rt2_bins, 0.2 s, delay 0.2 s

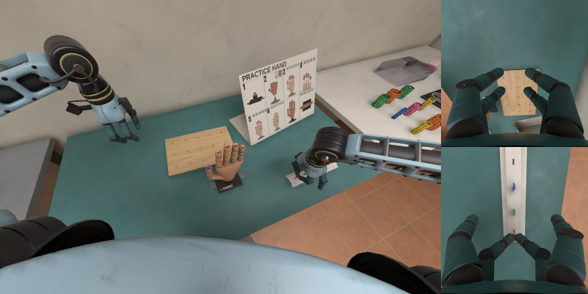R 377 -279 53, 11 -20 -97, -89 -46 -1, 112, tips 19 -66 131, 19 66 131, -19 8 131, -19 -8 131. L 389 322 199, 0 0 -100, 95 31 0, 33, tips 19 24 131, 19 -25 131, -19 -24 131, -19 24 131. Base. Camera 123 8 563, 55 6 -83, 10 -99 0

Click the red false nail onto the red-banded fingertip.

0 124 151 163 128 128 128 0 128 128 128 128 128 128 128 128 128 128 128 128 128 128 128 128 128 128 181 128 128 128 128 128 128 128 128 128 128 128 128 128 128 128
